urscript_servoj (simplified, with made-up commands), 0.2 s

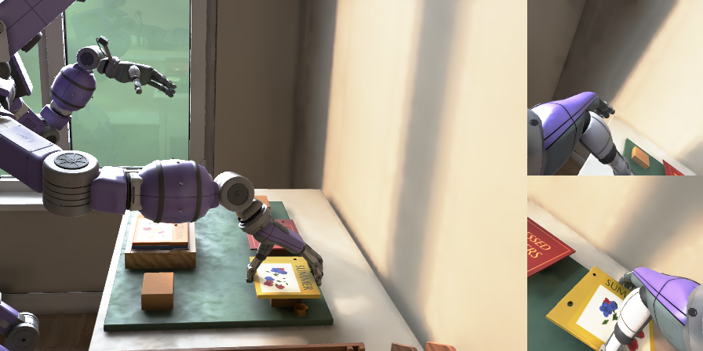R joints 97 57 -67 60 -112 49 -165, 655 -466 54, 3 0 -100, 98 -17 3, 96, tips 16 -19 119, 21 113 120, 4 112 121, -12 112 119. L joints 49 45 23 127 69 -79 73, 504 267 309, 39 -80 -45, -90 -44 0, 96, tips 15 12 123, 21 -106 124, 4 -106 125, -13 -107 122. Torso joints 377. Base. Camera 262 -1482 625, 30 90 -31, 95 -30 5
right: servoj([1.6877, 0.9923, -1.1693, 1.0517, -1.9516, 0.8498, -2.8777])
right: rq_move(0)
right: set_thumb([0.016, -0.019, 0.119])
right: set_index([0.021, 0.113, 0.120])
right: set_middle([0.004, 0.112, 0.121])
right: set_ring([-0.012, 0.112, 0.119])
left: servoj([0.8554, 0.7874, 0.3939, 2.2138, 1.1971, -1.3723, 1.2742])
left: rq_move(0)
left: set_thumb([0.015, 0.012, 0.123])
left: set_index([0.021, -0.106, 0.124])
left: set_middle([0.004, -0.106, 0.125])
left: set_ring([-0.013, -0.107, 0.122])
set_torso([0.377])
set_base([0.000, 0.000, 0.0000])

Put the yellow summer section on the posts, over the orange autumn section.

right: servoj([1.7423, 1.0172, -1.1580, 1.0971, -1.9520, 0.9248, -2.8686])
right: set_thumb([0.016, 0.008, 0.124])
right: set_index([0.021, 0.094, 0.126])
right: set_middle([0.004, 0.103, 0.123])
right: set_ring([-0.012, 0.107, 0.121])
left: servoj([0.8546, 0.7873, 0.3954, 2.2143, 1.1977, -1.3726, 1.2740])
